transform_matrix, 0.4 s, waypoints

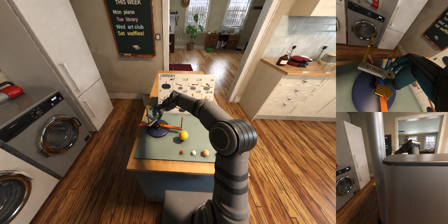R 527 256 983, -15 20 -97, 76 65 1, 24, tips 13 22 104, 21 58 105, 5 59 105. Base. Head 3 41. Camera 23 163 1475, 75 4 -66, 5 -100 0
matrix: -0.628 0.763 -0.154 0.527 0.738 0.646 0.197 0.256 0.249 0.010 -0.968 0.983; gripper: 0.024; thumb: 0.013 0.022 0.104; index: 0.021 0.058 0.105; middle: 0.005 0.059 0.105
base: 0.000 0.000 0.000
head: 0.048 0.724

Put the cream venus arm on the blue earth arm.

matrix: -0.627 0.764 -0.154 0.526 0.738 0.645 0.197 0.256 0.250 0.010 -0.968 0.958; gripper: 0.010; thumb: 0.016 0.052 0.091; index: 0.018 0.043 0.100; middle: 0.005 0.044 0.099
head: 0.047 0.724
